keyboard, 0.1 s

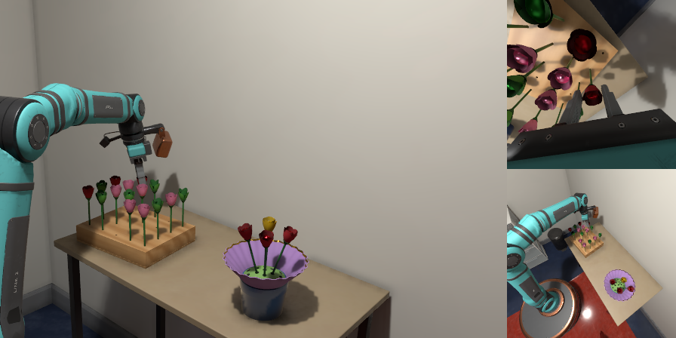R -309 575 1548, 16 99 5, -31 0 95, 36. Base. Camera 735, 2 32 95, 100 -6 0

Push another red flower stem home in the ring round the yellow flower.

> x1
